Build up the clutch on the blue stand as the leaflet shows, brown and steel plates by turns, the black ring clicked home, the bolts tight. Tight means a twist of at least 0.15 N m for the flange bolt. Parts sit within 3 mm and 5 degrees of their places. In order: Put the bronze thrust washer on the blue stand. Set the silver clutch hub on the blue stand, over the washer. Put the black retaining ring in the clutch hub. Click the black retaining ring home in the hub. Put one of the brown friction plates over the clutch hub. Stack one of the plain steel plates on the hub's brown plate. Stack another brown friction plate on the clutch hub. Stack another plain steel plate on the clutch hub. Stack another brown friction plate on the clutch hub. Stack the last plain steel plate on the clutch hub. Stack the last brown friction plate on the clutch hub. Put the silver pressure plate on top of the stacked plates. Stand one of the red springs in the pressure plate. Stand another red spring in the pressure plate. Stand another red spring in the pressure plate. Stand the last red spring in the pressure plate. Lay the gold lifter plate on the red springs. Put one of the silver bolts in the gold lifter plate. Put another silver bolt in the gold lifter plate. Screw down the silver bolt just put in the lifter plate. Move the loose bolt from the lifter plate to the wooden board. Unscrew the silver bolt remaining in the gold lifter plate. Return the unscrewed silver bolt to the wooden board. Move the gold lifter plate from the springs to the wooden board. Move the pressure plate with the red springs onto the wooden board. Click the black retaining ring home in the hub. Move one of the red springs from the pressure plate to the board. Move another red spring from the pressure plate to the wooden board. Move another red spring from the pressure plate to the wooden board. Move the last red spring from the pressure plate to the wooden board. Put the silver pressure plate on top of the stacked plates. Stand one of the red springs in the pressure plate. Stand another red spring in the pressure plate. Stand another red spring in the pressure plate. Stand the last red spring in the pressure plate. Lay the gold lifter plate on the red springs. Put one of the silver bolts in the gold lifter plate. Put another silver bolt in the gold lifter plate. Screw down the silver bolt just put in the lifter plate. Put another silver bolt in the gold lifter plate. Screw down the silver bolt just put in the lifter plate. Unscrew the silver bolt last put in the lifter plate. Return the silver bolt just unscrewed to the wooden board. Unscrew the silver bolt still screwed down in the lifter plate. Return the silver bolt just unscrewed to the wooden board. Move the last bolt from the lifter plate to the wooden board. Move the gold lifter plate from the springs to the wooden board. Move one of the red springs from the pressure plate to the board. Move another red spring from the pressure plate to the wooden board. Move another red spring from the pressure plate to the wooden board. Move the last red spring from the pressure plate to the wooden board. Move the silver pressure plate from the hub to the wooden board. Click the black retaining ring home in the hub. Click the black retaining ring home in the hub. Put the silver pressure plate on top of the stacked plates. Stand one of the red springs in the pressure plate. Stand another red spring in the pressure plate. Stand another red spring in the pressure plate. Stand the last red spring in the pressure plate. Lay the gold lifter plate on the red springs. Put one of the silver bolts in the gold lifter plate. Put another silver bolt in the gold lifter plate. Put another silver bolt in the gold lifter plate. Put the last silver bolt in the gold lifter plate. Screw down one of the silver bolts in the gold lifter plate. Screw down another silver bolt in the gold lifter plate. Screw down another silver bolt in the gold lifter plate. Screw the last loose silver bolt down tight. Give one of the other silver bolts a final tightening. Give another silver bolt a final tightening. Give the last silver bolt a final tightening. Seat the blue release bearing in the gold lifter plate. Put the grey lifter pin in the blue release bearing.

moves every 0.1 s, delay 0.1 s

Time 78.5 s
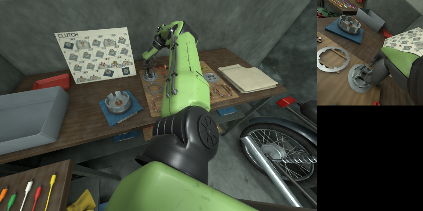C552 R488604410499600496405498469023t515521624i515573625m507543574r490540566e524540355 E434552

R498516499502501499500e501504500
R498518500502502499500
R499516499502502500500
R501515499502502500500
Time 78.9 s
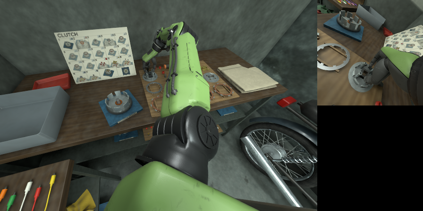C552 R488609409500600498405500470023t515521624i515573625m507543574r490540566e525541355 E434552

R500511500
R500509500501501500500
R500506500501501500500
hold
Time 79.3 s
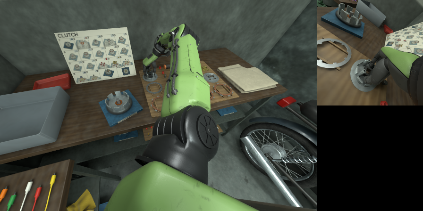C552 R488615409500600500404500472023t515521624i515573625m507543574r490540566e526542355 E434552

hold
hold
Rt500505500i500495500
hold
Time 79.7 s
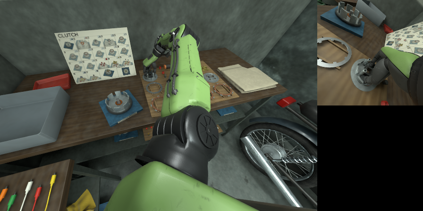C552 R488615410500600500404500473022t515521624i515573625m507543574r490540566e526542355 E434552

Rt500505500i500495500
Rt500504500i500495500
Rt500504500i500495500
Rt501507498i501492498
Rt502522493i503478492m500500498r500501498
Rt504535485i506466484m500500497r500500497
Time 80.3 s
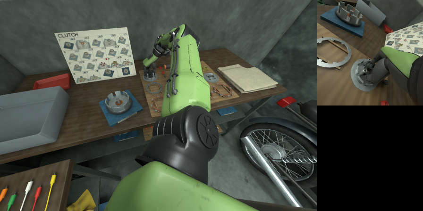C552 R488615410500600500404500473013t515527624i515567625m507543574r490540566e526542355 E434552

Rt503528490i505472489m500500497
Rt503529489i505472489m500500497r500500497
Rt502531488i502470487m500500497r500500497
Rt503536485i496468485m500500497
Rt506540482i498466482m500500497r500500497
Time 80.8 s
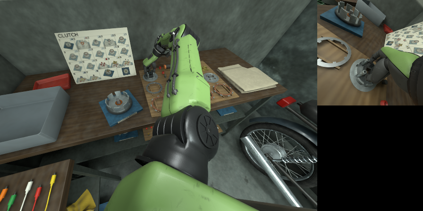C552 R488615410500600501404500473013t515526624i524564625m506544570r490540562e526542355 E434552

R500500499t509541480i501464480m500500497
R500494499t511537483i504467484m500500497r500501497e499494500
R499487500t511536484i505468485m500500497e500486500
R499479499t508530489i504474490m500500497r500501498e499481500
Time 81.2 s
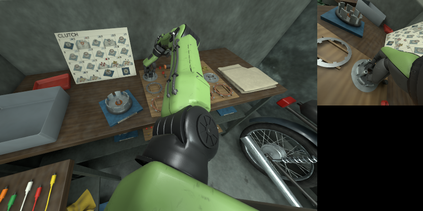C552 R488616409500600500404500473012t514527624i516565625m506544566r490541558e527542355 E434552

R500473499t504534486i506470487r500501498e499478500
R500470499t502537483i507467484m500501498e499476500
R500473499t502540481i507463481r500501499e499477500
R500476499r500501500e500478500
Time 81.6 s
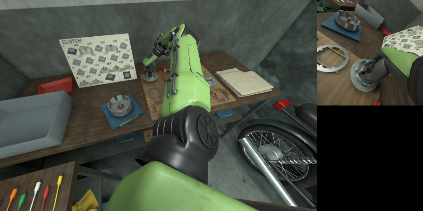C552 R488614410500600500404500473013t519527624i515565625m506544563r490542556e526542355 E434552

R500477499t502540481e500478500
R500476499e500478500
R500476499e500478500
R500476499e500478500
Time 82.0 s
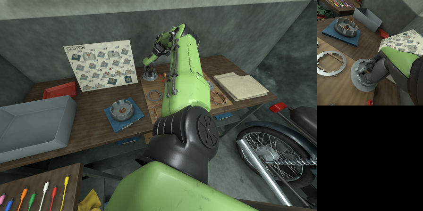C552 R488614410500600500404500473013t518527624i515565625m506545562r490543556e526542355 E434552

R500476499e500478500
R500477499e500478500
R500481499t501540481e501479500
R500487498e501484500
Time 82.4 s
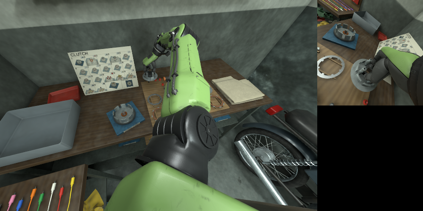C552 R488614410500600500404500473013t518527624i515565625m506545562r490543556e526542355 E434552

hold
R500498500
hold
hold
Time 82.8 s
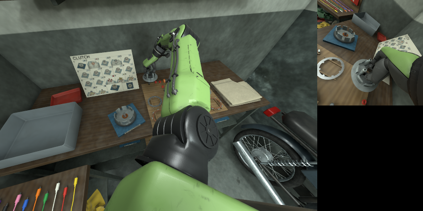C552 R488616409500600500404500473013t515527624i515566625m506545562r490543556e526542355 E434552

hold
R491502493500499500500
R481506487499497500500
R472509480499495500500
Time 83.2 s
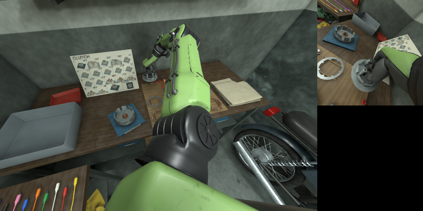C552 R486616409500600500404500472013t515528624i515566625m506545562r490543556e526542355 E434552

R467510474499494500500
R465510469499493501500
R465509466500493501500
R466508463500493501500
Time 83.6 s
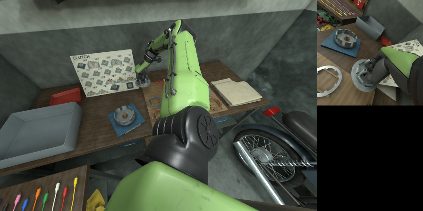C552 R473621398500600498407500464013t514528624i515566625m506545562r490543556e522539355 E434552

R468507462500494501500
R471506460500494500500
R473504458500494500500
R475503456500494501500
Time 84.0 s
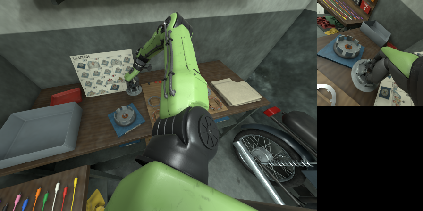C552 R459625382500600498411499455013t514528624i515566625m506545562r490543556e517534354 E434552

R478501454500495501500
R482502453500495501500
R487504453500495500500
R493506456501496500500
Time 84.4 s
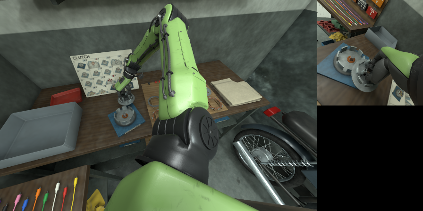C552 R449627362500600498415499448013t514528624i515566625m506545562r490543556e513529353 E434552

R498508462501497501500
R502508472501498501500
R503508481
R502506488500499500500
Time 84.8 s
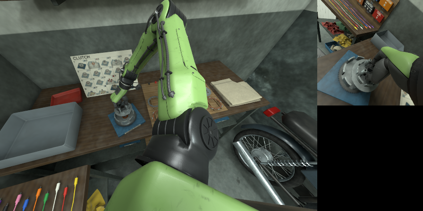C552 R448631346500600500417500444013t514528624i515566625m506545562r490543556e511527352 E434552

R502503493
R501500496
hold
R500499500
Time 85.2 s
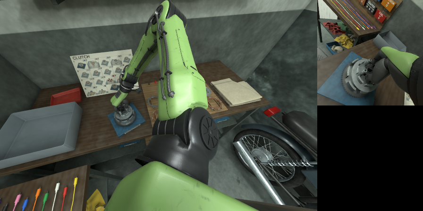C552 R449632343500600500418500443013t514528624i515566625m506545562r490543556e511527352 E434552

hold
hold
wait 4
Rt507540481
hold
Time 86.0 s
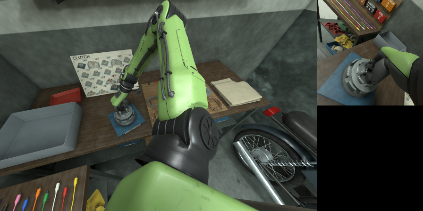C552 R449632343500600500418500443013t514528624i515566625m506545562r490543556e511527352 E434552

hold
R500496498499497500500
R500494497498495499500
R500494497499495499500
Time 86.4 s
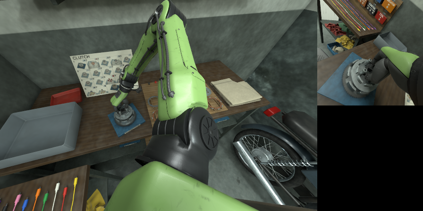C552 R449631342500600499420500441013t515528624i515566625m506545562r490543556e511527352 E434552

R500496498499497499500
R500497499
hold
hold
hold
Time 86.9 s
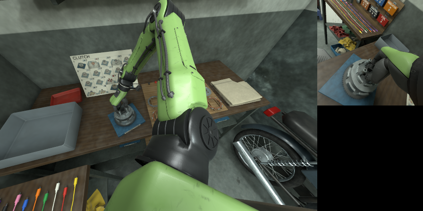C552 R449630342501600498422500438013t515528624i515566625m506545562r490543556e510526352 E434552

hold
R500500499
hold
R500501499
R500502500e499503500
R500502500e499505500
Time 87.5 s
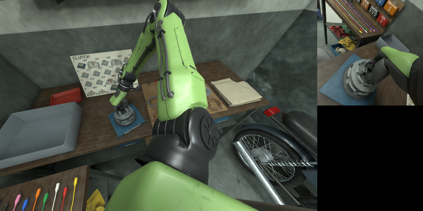C552 R449630341502600498422500438013t515528624i515566625m506545562r490543556e510526352 E434552

R499502500e499504500
R499502500e499503500
R500503499e499505500
R500503499e499504500
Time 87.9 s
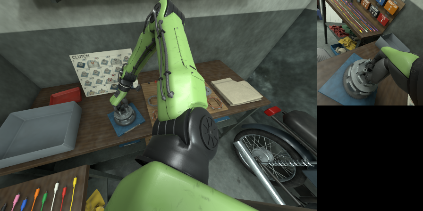C552 R449630342502600498422500438013t515528624i515566625m506545562r490543556e510526352 E434552

R500504499e499505500
R500504500e499505500
R499504500e499505500
R499504500e499505500
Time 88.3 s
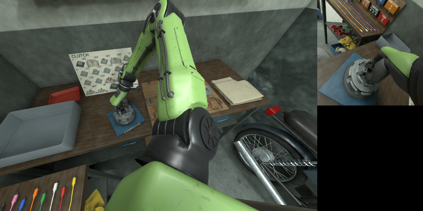C552 R449631341502600498422500438013t515528624i515566625m506545562r490543556e510526352 E434552

R500504500e499506500
R500504500e499505500
R500504499e499505500
R500504499e499505500
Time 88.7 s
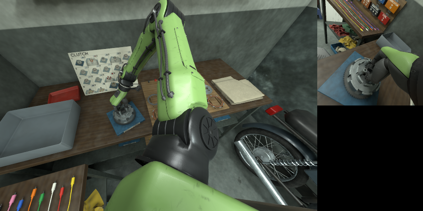C552 R449630342502600498422500438013t515528624i515566625m506545562r490543556e510526352 E434552

R500505499e499505500
R500505499e499506500
R500504499e499506500
R500503499e499504500
